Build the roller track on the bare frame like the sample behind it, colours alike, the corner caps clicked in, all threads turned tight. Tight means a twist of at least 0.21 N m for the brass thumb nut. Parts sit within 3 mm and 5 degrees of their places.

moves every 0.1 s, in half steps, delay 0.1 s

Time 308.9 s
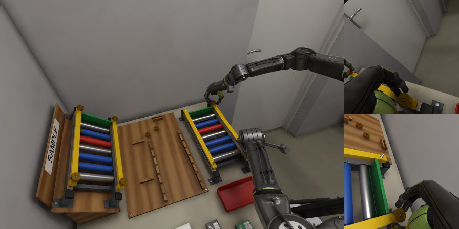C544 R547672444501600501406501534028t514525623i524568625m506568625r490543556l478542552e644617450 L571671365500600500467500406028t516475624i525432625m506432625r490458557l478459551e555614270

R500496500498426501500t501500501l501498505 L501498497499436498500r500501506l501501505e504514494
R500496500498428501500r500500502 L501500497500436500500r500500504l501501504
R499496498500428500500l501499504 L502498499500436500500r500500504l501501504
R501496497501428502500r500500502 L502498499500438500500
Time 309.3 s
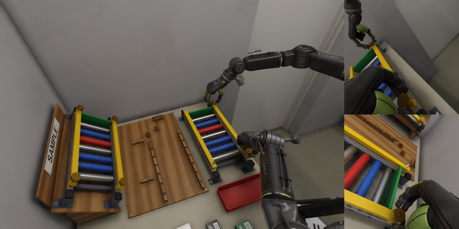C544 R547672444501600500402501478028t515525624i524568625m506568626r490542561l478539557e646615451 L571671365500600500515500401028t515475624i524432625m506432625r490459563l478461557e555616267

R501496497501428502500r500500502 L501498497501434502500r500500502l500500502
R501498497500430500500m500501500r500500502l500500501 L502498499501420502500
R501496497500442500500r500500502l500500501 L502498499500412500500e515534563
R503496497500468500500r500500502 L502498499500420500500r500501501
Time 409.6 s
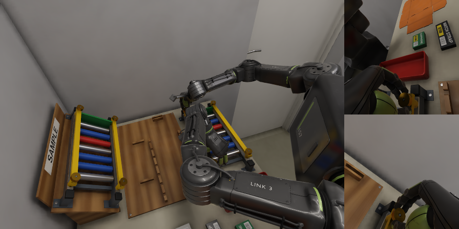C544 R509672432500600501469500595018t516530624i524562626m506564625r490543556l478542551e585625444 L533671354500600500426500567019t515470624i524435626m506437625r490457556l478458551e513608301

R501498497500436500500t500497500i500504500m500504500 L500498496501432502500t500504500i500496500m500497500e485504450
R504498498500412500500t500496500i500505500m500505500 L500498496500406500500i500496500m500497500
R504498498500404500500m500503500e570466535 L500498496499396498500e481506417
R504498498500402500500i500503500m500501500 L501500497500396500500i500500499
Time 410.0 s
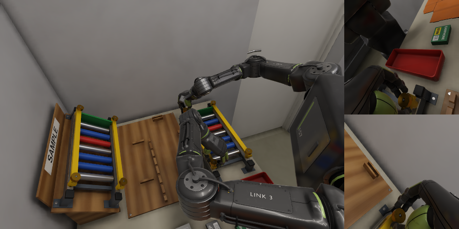C544 R509672432501600500432500573026t516526625i524566626m506568625r490543556l478542551e595622449 L533671354499600500404499527027t515474624i524432626m506433626r490457556l478458551e510609291

R502496499500402500500t499500500m500499500r500499502l500499501 L501498497500396500500t500501500i500501500m500499500r500501502l500501501
R502496499498408501500i499500499r500498506l500498505e532468514 L503498497502402499500r500503503l501503503e495492413
R500496500498418501500t499501500r500498504l500499504 L503498497502414499500r500502506l501502505
R501496502499426503500r500498507l501499506 L501498497502422499500r500501504
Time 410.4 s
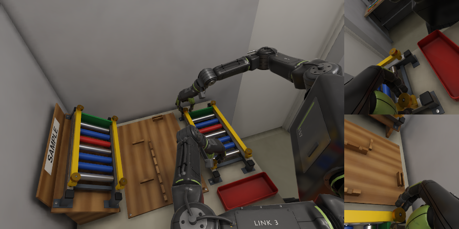C544 R509672432502600500401501510029t516524625i524569626m506569625r490542558l478540552e605615454 L533671354500600500412499453028t515475624i524431626m506432626r490459557l478460552e508608272

R500498500499432503500r500499505 L501498497502428499500r500500503l500500502e500464461
R500496500501438502500r500499505l501499504 L500500496500434500500t501500500r500500502l500499503
R501496497500442500500r500500502l500500502 L501498497500438500500r500500502
R501498497500442500500 L505498496500438500500r500500502l500500503
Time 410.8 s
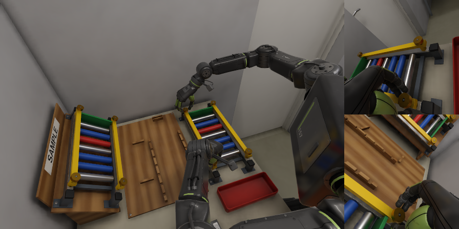C544 R509672433500600500409501459028t515525625i524568625m506568625r490540565l479539558e604614454 L532671353500600500450500413029t515475624i524432626m506432626r490460562l478461556e508601263

R501498497500438500500 L505498496500438500500r500500502
R501496497500446500500 L502498499502446499500r500500502e507556475
R500496496501470502500 L500498500502468499500r500500502l501500501
hold
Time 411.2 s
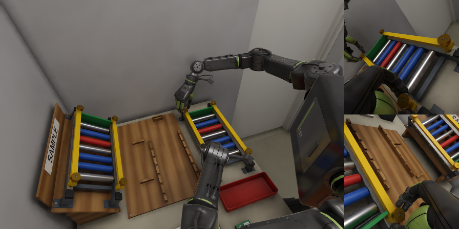C544 R509672433501600500434500425028t515525625i524568625m506568625r490540566l478539559e597616451 L533671354500600500492500400029t515475624i524432626m506432626r490460565l478461559e509603259

R504498498
hold
hold
hold
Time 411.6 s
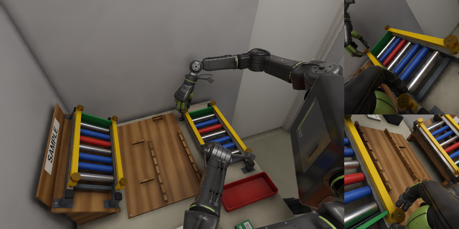C544 R509672433500600500437500422028t515525625i524568625m506568625r490540566l478539559e596617451 L533671354500600500496500400029t515475624i524432626m506432626r490460566l479461560e509606258

L499500498
hold
hold
hold
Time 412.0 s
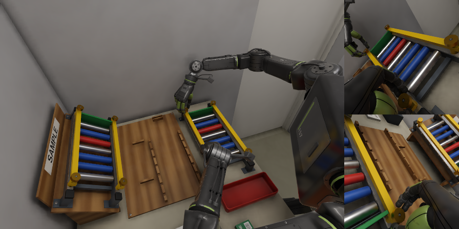C544 R509672433500600500437500422028t515525625i524568625m506568625r490540566l478539559e596617451 L533671354500600500496500400029t515475624i524432626m506432626r490460566l479461560e509606258

R501496497500508500500t500506500i500496500m500495500 L503498497500508500500t500495500i500506500m500506500
R501496497499518498500 L503498497500520500500
R503498497499534498500t500506500i500496500m500495500 L503498497500536500500i500507499m500506499e494456516
R503498497500548500500t500501500i501500500m500499500 L501498497500552500500t500494498i499505498
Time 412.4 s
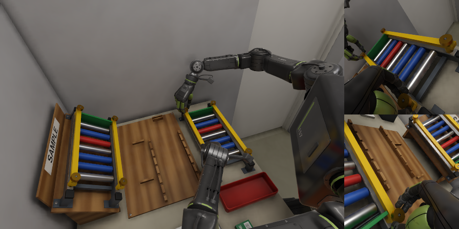C544 R509672433501600500430500429022t515528625i524566625m506565626r490540566l478539559e597616452 L533671354500600500485500401022t515473625i524435626m506436626r490460566l479461560e509604259

R503498497501556502500t502516495i499494498m500493497r500500499l501500499 L501498497500558500500t501480494i498511496m500509496r500500498l500500498e497496519
R503498497502560499500t505529488i498487495m499486493r500500497l501500497 L501498497500564500500t503468487i497517494m500515493r500500497e500544511
R500498496500566500500t506537482i497481493m499481490 L501498497502572499500t503463483i497520492m499517491l501500497
R500496496500572500500r500500497l501500497 L501496497502578499500r500500497
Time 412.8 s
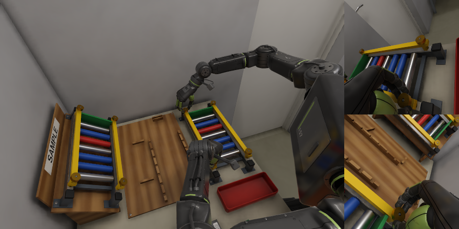C544 R509672433501600500406501465018t514531624i524565625m506563625r490540564l479539558e604614454 L533671354500600500443500418018t516470624i524436625m506438625r490460564l479461558e508603263

R500496496500574500500t506536483m500482492r500500497l501500498 L504496498502580499500i496521492m500518491r500500497l501500497
R500496496500576500500t507536483i497481493l500500498 L503496501500582500500r500500497e500516565
R500496496500582500500r500500497l500500498 L504496498501588502500t502466484m500517492r500500497l500500498
R500496496500590500500t507534484i497482494m499483492l500500498 L503496497501596502500t502468486i496519493m498516493r500500497l500500498e506500589
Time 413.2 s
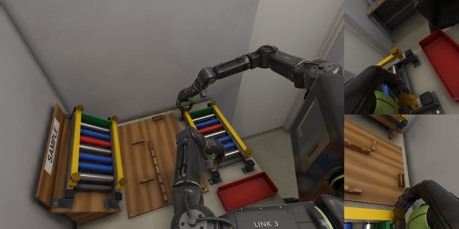C544 R509672433501600500402501521017t514531624i524564625m507563625r490540561l479539555e605614454 L533671354500600500406500465018t516470624i525437625m507438625r490460560l479461555e508609273

R499496494502596499500t507533485i497483494r500501497l500501498 L501496497500600500500t501471488i496517494m499514494l500500498
R498496494502598499500t506531486i497484495m498484493l500501498 L502496499500602500500t501473489i496516494m501513494r500499498l500499498e517494595
R498496496502592499500t506530487i497485495m498485493 L501496497501596502500t501475491i496515495m500512495
R498496496502578499500m499486494r500501499l500501499 L501496497501580502500t500476491i497514495m500511495l500499499
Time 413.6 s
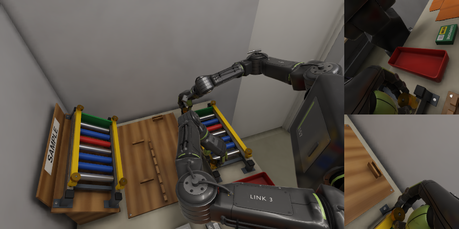C544 R509672432501600499439501580017t514531624i524564625m506563625r490541558l479540552e595620450 L533671354501600500408500539018t516470624i525437626m506438625r491460558l479460552e510609292

R499496498502558499500t506529488m500487494l500501499 L501496497501556502500t500477492r499499499l500499499e513488545
R499496498502530499500i498486495r499501499 L501496497499528503500t500478492
Rr499501499l500501499 Lr499499499l500499499
L499496498t500477491r500498499
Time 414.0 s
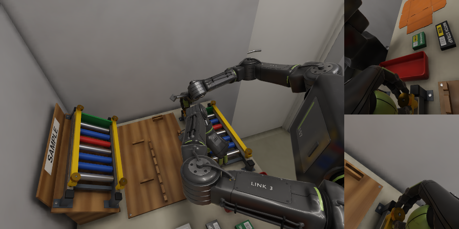C544 R509672432500600500469500595018t514531624i523564625m505562625r490541557l478541551e585623444 L533671354500600500426500567018t516470624i525437625m506438625r490459557l478459552e513608302

Lt500475491i497515495m499512495
R499496498500496500500t503517495i499492498m500493497 L499496498500496500500t500486496i498508498m500507497r500499500
R499496498500488500500t500502500i500499500m500499500 L499496498500490500500t500499500i500501500m500501500r500501500
R499496498499468498500t500498500i500502500m500502500 L501496497503468501500t501502500i500498500m501498500
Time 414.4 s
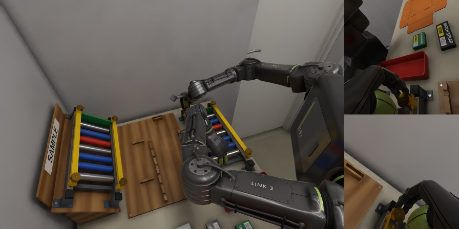C544 R509672432500600500468500595018t515530624i523565625m505562625r490542556l478542551e585623444 L533671354500600500425500566019t516470624i525436626m506437626r490457556l478458551e513608302

R499498498499436498500t500497500i500504500m500504500 L501498497503432501500t501504500i500496500m500497500r500501500e484508448
R501498497499414498500t500497500i500504500m500504500 L500498496500406500500t501504499i499496499m500497499
R504498498500406500500i500502500 L500498496499398498500t500503500e482506418
R506498498500404500500i500498500 L501498497502398499500i500499500
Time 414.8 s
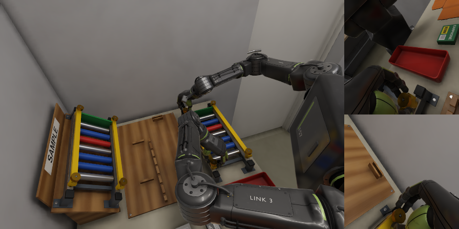C544 R509672432501600500426501567027t515526625i523569625m505567625r490542556l478542551e594620449 L533671354500600500402500517027t516474624i525432625m506433625r490458556l478458551e510609291

R506498498500402500500i500498500e548468520 L503498497500398500500
R503496501498408501500t500499500i500499500r500499502l501498502 L502498495500402500500m500499500r500501502l500501501
R501496502498418501500m501500500l501498503e515474509 L500500496502412499500i499500500r500501504l501502503e499484426
R500498500498426501500 L501500497502420499500t499499500l501502506
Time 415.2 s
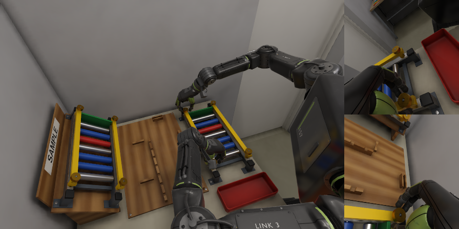C544 R509672432501600500400501503027t515525625i523567625m505567625r490541557l478541552e605614454 L533671353500600500416500446029t516476624i525431626m506432625r490459557l478459551e508609272

R500496500499434503500m501501500r500500502l501498502 L501498497500428500500r500501506l500500504e499460459
R500496500501440502500i500501500l501498503 L501498497500436500500l500501503
R502496499500442500500r500499506 L503498497500438500500r500500504l500500502
R503498497500442500500t500501500l500501504e482508493 L505498496500438500500r500500502e503494481
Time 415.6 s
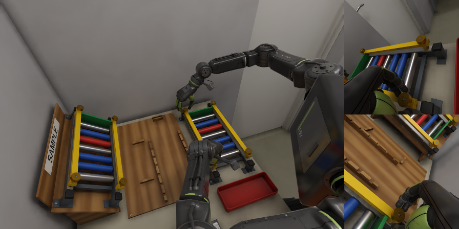C544 R509672433501600500410501455028t515525625i523568625m506568625r490541560l479538555e604612454 L532671353500600500455499411028t515475624i524431626m506432625r490460563l478460557e508601263

R500498496500438500500l500501503 L504498498502438499500r500500502l500500502e506532478
R500496496500446500500r500500502l500501503 L502498499502446499500
R500494496500470500500 L499496498502470499500
Rr500500501l500500501 L499498498l501500501
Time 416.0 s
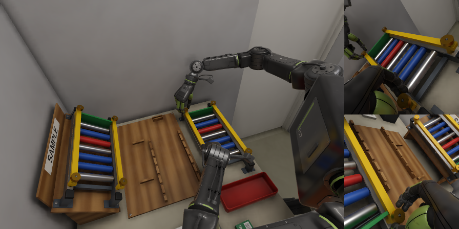C544 R509672432501600499435500424028t515525625i523568625m506568625r490540565l479539559e597615452 L533671353500600501494501400028t515475624i524431626m506432625r490460566l478461559e509604259

hold
hold
R501498497501508502500t500506500i501496500m500495500 L502498499499508503500t500496500i500506500m500505500
R501498497501518502500 L504500498499518503500
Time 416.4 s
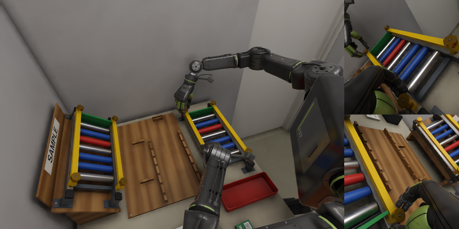C544 R509672433501600500436500423028t515525625i523568625m506568625r490540566l478539559e596615452 L533671354500600501496501400028t515475624i524431626m506432625r490460566l479461560e509605258

R502498499502534499500t500503500i500495500m500495500 L503500497498536501500t500496500i500506500e495462518
R501498497500550500500t500500499i500495500m500499499 L501498497500552500500t500499500i500501500m501500500
R501498497500556500500t502510497i499497499m500495498 L497498499500558500500t501486496i499508497m500506497r500499499l500500499e497496519
R504498498500560500500t503525492i498491497m500489495r500501498l501500498 L499498498500564500500t502472489i497515494m499513494r500500497l500500497e500538515
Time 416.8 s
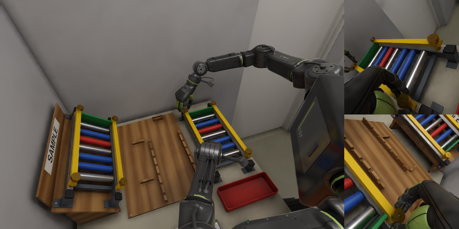C544 R509672432501600500419501441022t514527625i524564626m506565626r490540566l478539559e601613453 L533671353499600500470499405022t516473625i524436626m506436625r490460566l479461560e508599262

R504498498500566500500t504531489i498488496m499486494r500500497e519498505 L502498499502572499500t503463483i496520492m499518492
R501498497500570500500t504528490i498487496m499485494l501500497 L502496499502576499500r500500497l501500497
R501498497500574500500t504529488i498486495m499484493r500500497 L502496499500580500500t502464484i497521492r500500497l501499498
R501498497500576500500t505532486i497485494m500484493r500500497l501500498 L504496498500582500500t501471488i499519493m499512494r500500497l501499498
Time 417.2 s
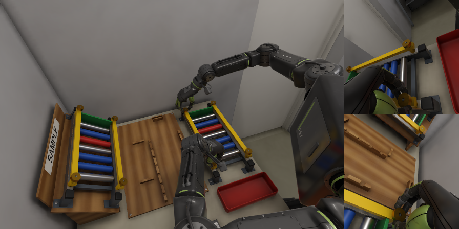C544 R509672432501600500401501486018t514531624i524563625m505564625r490540563l479539557e606612455 L533671354499600500427500432018t517470624i523436625m506438624r490460563l479461557e508606267

R501498497500582500500t505534484i497484493m500483492r500500497l500500498 L503496497500588500500t500475491i499516495m499510496r500500497l500500498
R499496498500590500500t505535484i496483494m500482492r500500497l500500498 L503496497500596500500t500476491i498515495m499509496r500500497l500500498e507504591
R499496498503594501500t505534485l500500498 L501496497500600500500t501477492i497514495l500500498
R499496498503596501500t505533485m500483492r500501497l500501498 L501496497500602500500t501475491i498515495m500510496r500499498l500499498e517490593
